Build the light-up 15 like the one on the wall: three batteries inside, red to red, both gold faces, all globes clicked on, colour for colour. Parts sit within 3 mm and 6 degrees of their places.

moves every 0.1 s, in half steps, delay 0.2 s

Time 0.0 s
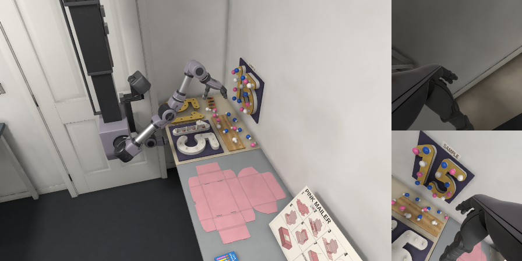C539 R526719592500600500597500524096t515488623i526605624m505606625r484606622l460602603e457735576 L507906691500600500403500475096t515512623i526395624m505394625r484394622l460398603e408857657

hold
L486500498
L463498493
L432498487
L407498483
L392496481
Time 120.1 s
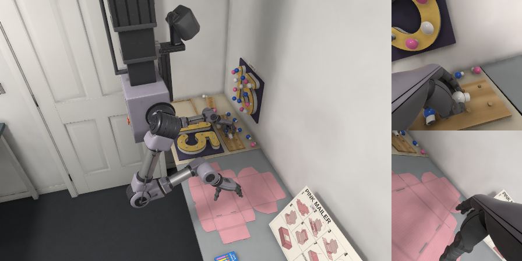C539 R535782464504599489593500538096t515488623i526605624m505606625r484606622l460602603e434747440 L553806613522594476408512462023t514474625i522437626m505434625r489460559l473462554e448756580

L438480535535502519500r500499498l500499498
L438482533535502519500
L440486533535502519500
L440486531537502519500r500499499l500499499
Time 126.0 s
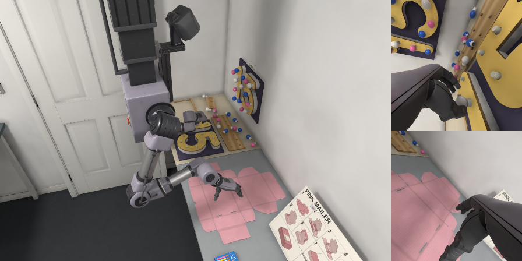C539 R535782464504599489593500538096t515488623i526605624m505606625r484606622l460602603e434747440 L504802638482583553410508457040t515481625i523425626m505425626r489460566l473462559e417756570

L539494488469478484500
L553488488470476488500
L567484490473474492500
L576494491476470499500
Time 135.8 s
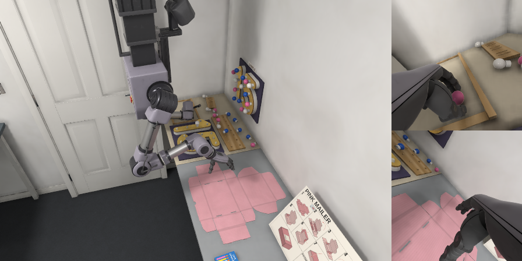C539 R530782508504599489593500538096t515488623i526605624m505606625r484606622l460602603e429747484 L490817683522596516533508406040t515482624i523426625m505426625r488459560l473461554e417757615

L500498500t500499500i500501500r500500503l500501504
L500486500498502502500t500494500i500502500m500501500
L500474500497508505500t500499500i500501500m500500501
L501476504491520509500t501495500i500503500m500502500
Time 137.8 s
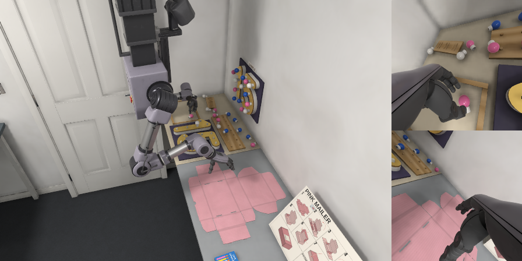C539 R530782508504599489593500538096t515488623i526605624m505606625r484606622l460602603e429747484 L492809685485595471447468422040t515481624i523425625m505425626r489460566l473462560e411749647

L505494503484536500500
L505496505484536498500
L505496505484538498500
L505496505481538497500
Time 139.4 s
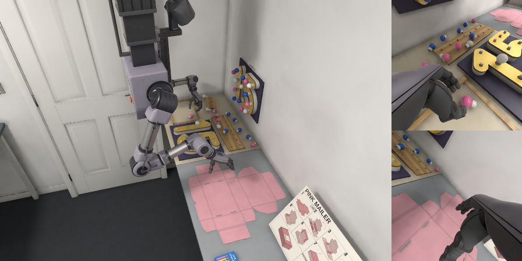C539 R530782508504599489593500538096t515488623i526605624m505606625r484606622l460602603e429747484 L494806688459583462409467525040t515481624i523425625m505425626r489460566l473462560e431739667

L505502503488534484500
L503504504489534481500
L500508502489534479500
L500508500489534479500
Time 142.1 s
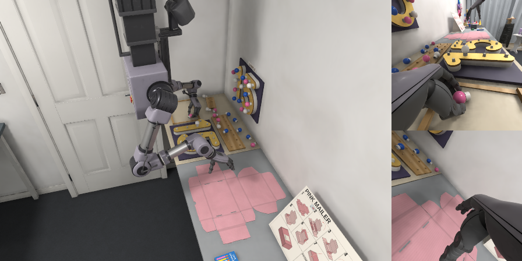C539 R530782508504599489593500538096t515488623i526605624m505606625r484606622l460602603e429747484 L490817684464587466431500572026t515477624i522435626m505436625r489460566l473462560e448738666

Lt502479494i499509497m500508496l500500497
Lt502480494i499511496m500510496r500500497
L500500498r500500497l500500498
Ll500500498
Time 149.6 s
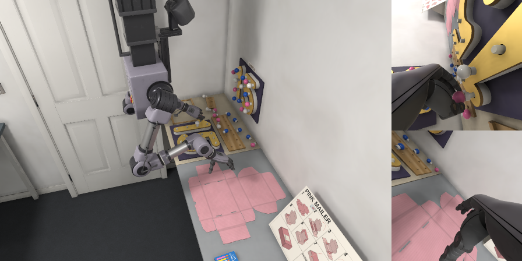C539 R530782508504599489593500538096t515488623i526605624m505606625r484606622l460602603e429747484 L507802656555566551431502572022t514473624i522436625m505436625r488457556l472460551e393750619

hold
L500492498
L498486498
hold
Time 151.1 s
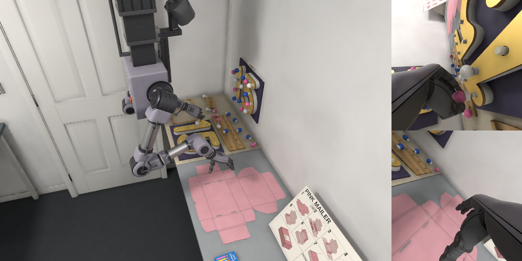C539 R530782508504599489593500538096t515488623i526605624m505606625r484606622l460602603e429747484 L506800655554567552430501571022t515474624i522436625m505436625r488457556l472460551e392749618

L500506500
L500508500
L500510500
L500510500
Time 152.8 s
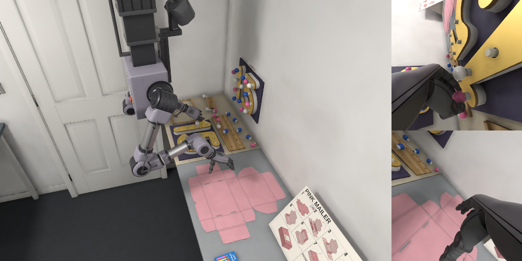C539 R530782508504599489593500538096t515488623i526605624m505606625r484606622l460602603e429747484 L506804655553567552430500571023t515474624i522436625m505436625r488457556l472460551e393750617

Li500499500m500499500
Lt500501500i500499500m500499500
Lt500503500i500496500m500496500
Lt500506500i501493500m500493500r500501504l500501503
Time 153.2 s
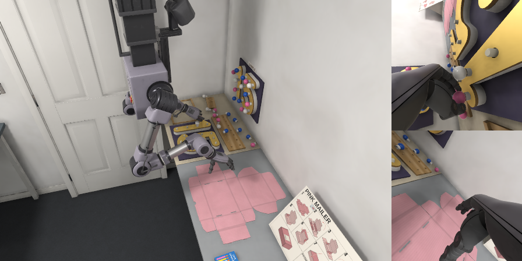C539 R530782508504599489593500538096t515488623i526605624m505606625r484606622l460602603e429747484 L506804655553567552430500571026t515476624i522434626m505434625r488457556l472460551e393750617

Lt500503500i501494500m500494500r500502506l500501504
Lt500501500i500497500m500497500r500503507l500501504
L498494498i500499500m500499500r500501505l500501505
L495476493500502500500t500501500i500498500m500498500r500500504
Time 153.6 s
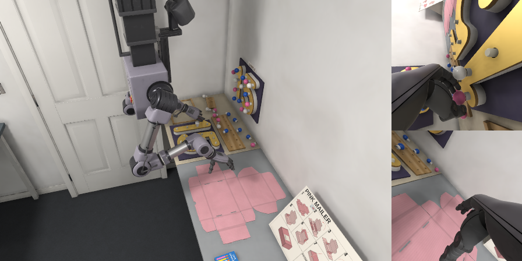C539 R530782508504599489593500538096t515488623i526605624m505606625r484606622l460602603e429747484 L506804655553567552430500571037t515480624i523427626m505428625r489459560l473461554e393750617

L502456486498504500500l500501504
L529448476498510502500
L561450471498514502500r500500501
L587466472498516502500
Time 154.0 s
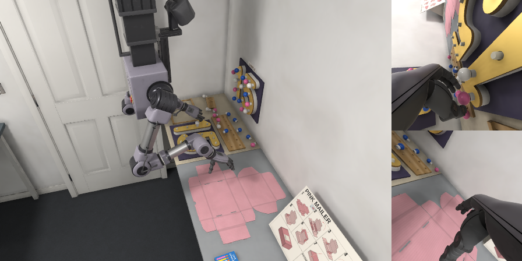C539 R530782508504599489593500538096t515488623i526605624m505606625r484606622l460602603e429747484 L506798653553568550431500573039t515480624i523426626m505426625r489460565l473462559e393750616

L595484474498516502500
L600494476497518505500
L600498476497520505500
L600500478496520503500
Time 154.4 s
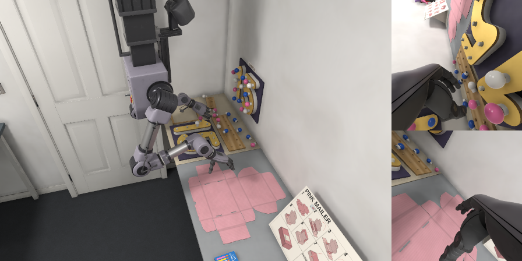C539 R530782508504599489593500538096t515488623i526605624m505606625r484606622l460602603e429747484 L521792648557569545439499579040t515481624i523425626m505426625r489460566l473462559e407755613

L600504476496520503500
L596506476496518503500
L598512476499518504500
L594522477499518504500
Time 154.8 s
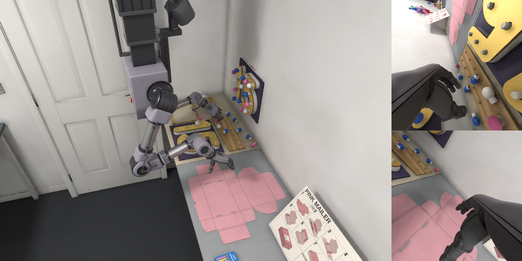C539 R530782508504599489593500538096t515488623i526605624m505606625r484606622l460602603e429747484 L544793641561572534452500588040t515481624i523425626m505426625r489460566l473462559e436758613

L588534479498518502500
L579554487496516503500
L562564493498514502500
L540558500
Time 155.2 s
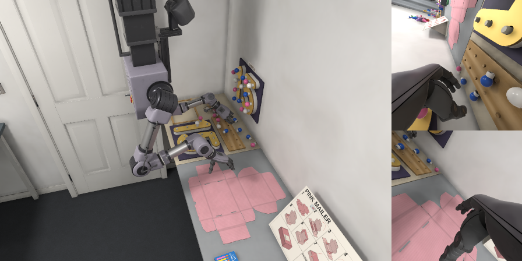C539 R530782508504599489593500538096t515488623i526605624m505606625r484606622l460602603e429747484 L563798636563573525464500593040t515481624i523425626m505426625r489460566l473462559e456754616

L521540503500504500500
L507522503
hold
hold
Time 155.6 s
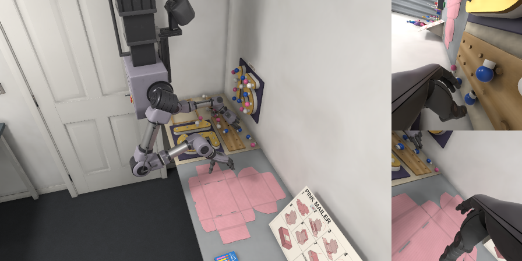C539 R530782508504599489593500538096t515488623i526605624m505606625r484606622l460602603e429747484 L571808636564574521469500595040t515481624i523425626m505426625r489460566l473462559e463751619

hold
hold
L508512499
L516522500498500502500
L523532503
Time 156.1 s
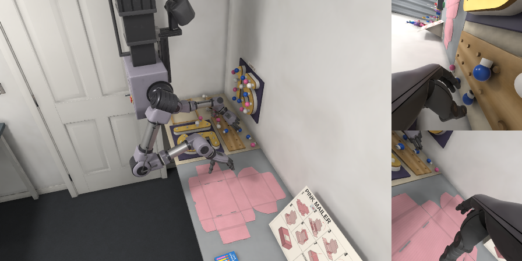C539 R530782508504599489593500538096t515488623i526605624m505606625r484606622l460602603e429747484 L571809636564574521469500595040t515481624i523425626m505426625r489460566l473462559e464750620

L523536507t500498500i500503500m500502500
L517532506t500495500i499506500m500505500
L512520502t500495500
L506510501t500495500i499506500m500505500
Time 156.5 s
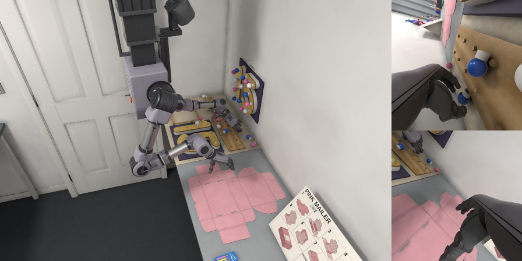C539 R530782508504599489593500538096t515488623i526605624m505606625r484606622l460602603e429747484 L575815636563575520469500595039t515480624i523426626m505426625r489460566l473462559e470747622

L502504500t500496500i499506500m500505500
Lt500496500i499506500m500505500
Lt500501500i500502499m500505500
Lt500498500i500503499m500501500
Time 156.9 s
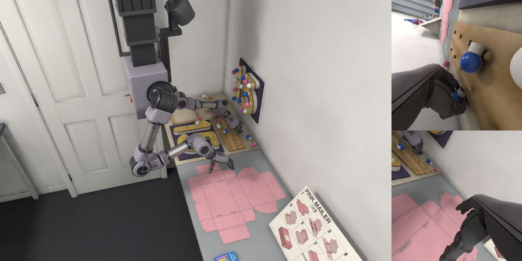C539 R530782508504599489593500538096t515488623i526605624m505606625r484606622l460602603e429747484 L577818637563575520469500595026t515475625i522434626m505433625r489460566l473462559e474745624

Lt501490498i500506499m500503499r500500499l500500499
Lt502481495i499509498m500505497r500500497l500500497
Lt502477493i499511497m500508496
L500496500t502483495i499509497m500506497r500500497
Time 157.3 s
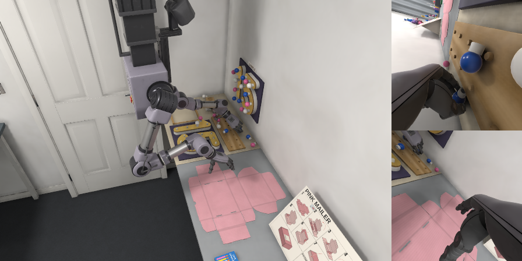C539 R530782508504599489593500538096t515488623i526605624m505606625r484606622l460602603e429747484 L577818637563575520469500595025t515475625i522435626m505435625r489460566l473462559e474745624

L498476502500498500500t502486496m500506498r500500497l500500498
L493452505500494500500l500500498
L474434516500484500500r500500497l500500498
L454428529500474500500t502484496r500499497l500500498
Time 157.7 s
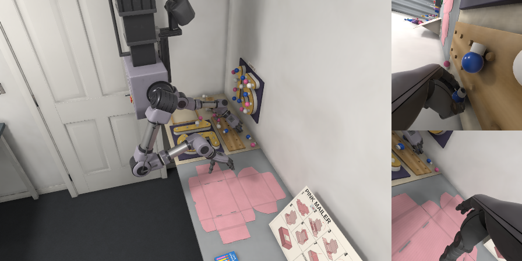C539 R530782508504599489593500538096t515488623i526605624m505606625r484606622l460602603e429747484 L577815637563575521468500595023t514474624i522436626m505435625r489460561l473462556e471747622

L431442544500468500500t502482495i499509497m500507497l500499498
L421464556500466500500t503480494i499510497m500508497r500499497l500499498
L412480563500464502500t503479494i499511497r500499498l500499498
L412490563500462500500r500499498
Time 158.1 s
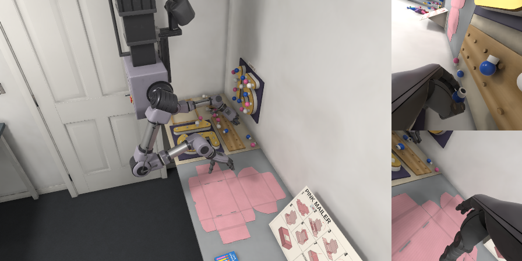C539 R530782508504599489593500538096t515488623i526605624m505606625r484606622l460602603e429747484 L566802644558575532451500587023t514474624i522436625m505435625r488459558l473462553e454754618

L412496561500462500500t503480494r500499499l500499499
L410500563500460500500
L412502563500460500500
L414506563500462500500
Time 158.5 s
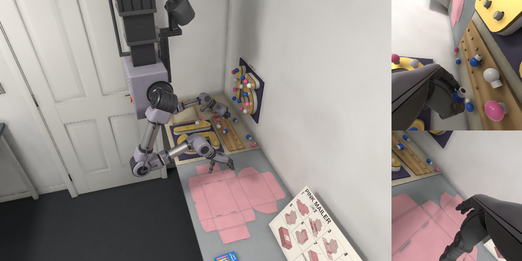C539 R530782508504599489593500538096t515488623i526605624m505606625r484606622l460602603e429747484 L547800658547576545430501571023t514473624i522436626m505435625r488458556l472461552e436757619

L414514563500464502500
L416522560500464502500
L421538558500464500500
L432554548500468500500
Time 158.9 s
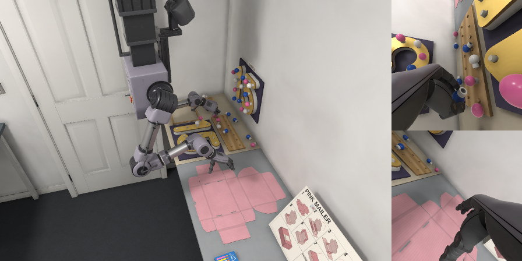C539 R530782508504599490593500538096t515488623i526605624m505606625r484606622l460602603e429747484 L529802672533576556414500550023t515473624i522435626m505435625r488457556l472460551e420757623

L450560535500474502500
L476554517500482502500
L493542507500488500500
L498530500
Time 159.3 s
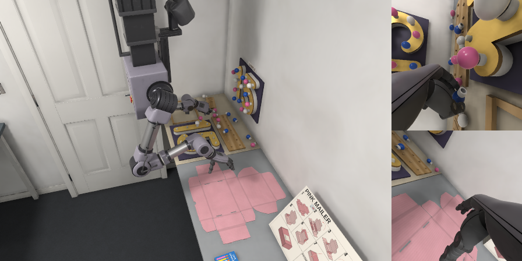C539 R530782508504599489593500538096t515488623i526605624m505606625r484606622l460602603e429747484 L516812681520577561405500532022t515473624i522435626m505435625r488457556l472460551e415756624

L498518500
L498510500
L502504502
hold
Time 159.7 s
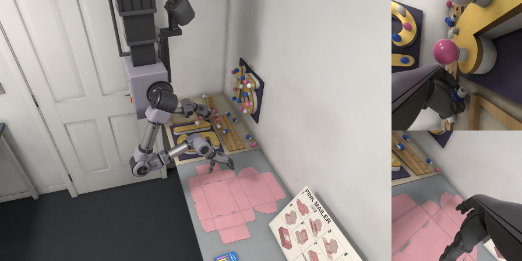C539 R530782508504599489593500538096t515488623i526605624m505606625r484606622l460602603e429747484 L515818681518577562404500528022t515473624i522435626m505435625r488457556l472460551e417756623

L500500500
hold
Lt502485496i499509497m500506498
Lt501495499i500503499m500502499
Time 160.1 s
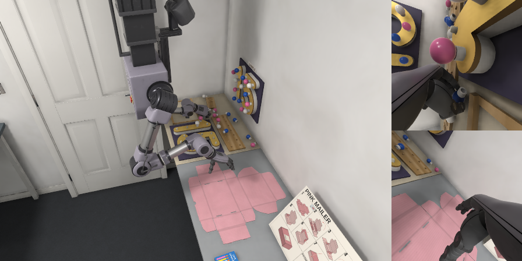C539 R530782508504599489593500538096t515488623i526605624m505606625r484606622l460602603e429747484 L516818681518577562404500528022t515473624i522435626m505435625r488457556l472460551e417756623

Lt500501500i500499500m500499500
hold
Li500499500m500499500
Lt500501500i500499500m500499500
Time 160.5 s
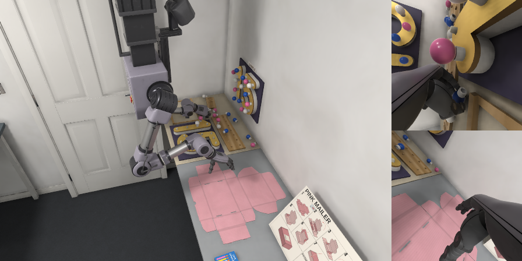C539 R530782508504599489593500538096t515488623i526605624m505606625r484606622l460602603e429747484 L515818681518577562404500528026t515475624i522434626m505434625r488457556l472460551e417756623

Lt500503500i500497500m500497500
Lt500507500i501491500m500493500r500501503l500501502
Lt500507500m500492500r500502506l500501504
Lt500504500r500503507l501502505
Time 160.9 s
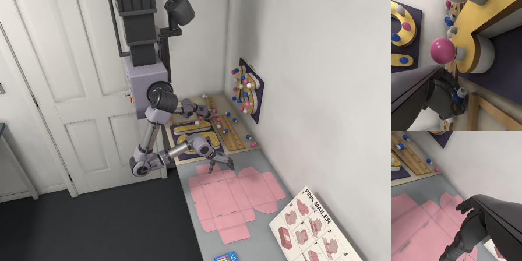C539 R530782508504599489593500538096t515488623i526605624m505606625r484606622l460602603e429747484 L515818681518577562404500528028t514476624i522433626m505432625r488457556l472460551e417756623

Lr500501506l500501505
Li500499499r500500504l500501504
L500498500t501499500i500500499m500501500r500500503
L500486498496498503500
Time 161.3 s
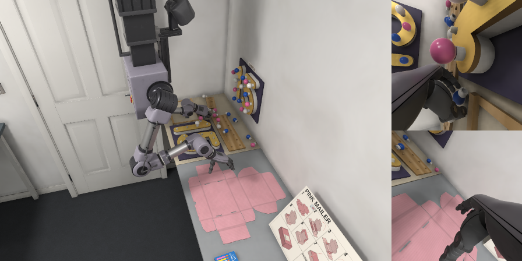C539 R530782508504599489593500538096t515488623i526605624m505606625r484606622l460602603e429747484 L515818681518577562404500528042t514482624i523425626m505425625r489460564l473462557e417756623

L499472496490498503500i500501500l500500501
L500470500478500505500
L501474506469500508500
L502478512463500511500
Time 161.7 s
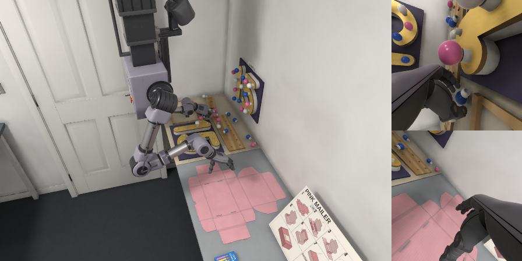C539 R530782508504599489593500538096t515488623i526605624m505606625r484606622l460602603e429747484 L515814681517580558404500527041t515481624i523425625m505425625r489460566l473463559e416756625

L504478512461500512500
L502482512461500510500
L502482514461500510500
L502486516461500510500
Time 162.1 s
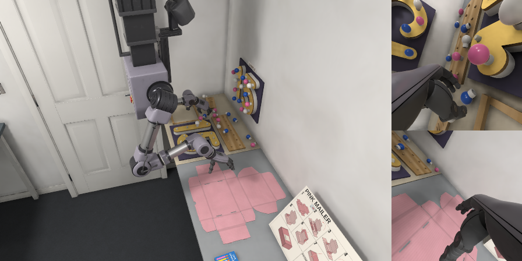C539 R530782508504599489593500538096t515488623i526605624m505606625r484606622l460602603e429747484 L515810682510593536404500527040t515481624i523426625m505426625r489460566l473463560e417753639

L504486518461500512500
L504488518461500512500
L504488518461498510500
L505490520461498510500
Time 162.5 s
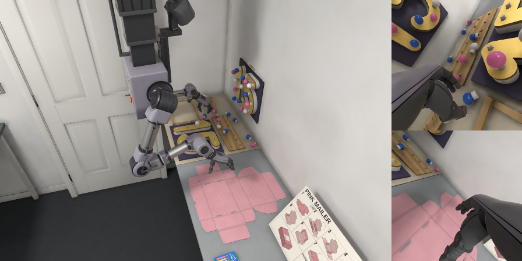C539 R530782508504599489593500538096t515488623i526605624m505606625r484606622l460602603e429747484 L516808684502599510404500528040t515481624i523426625m505426625r489460566l473463560e422748653

L503492522461500512500
L505494523461500512500
L505498523461500510500
L505506520463500509500
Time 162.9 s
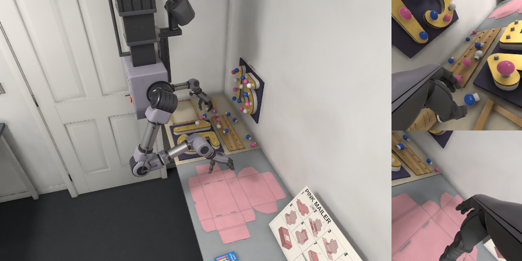C539 R530782508504599489593500538096t515488623i526605624m505606625r484606622l460602603e429747484 L516806687494598482404499527040t515481624i523426625m505426625r489460566l473463560e431743663

L502512516463500509500
L503518506473500508500
L502520498484498504500
L497516494494500503500
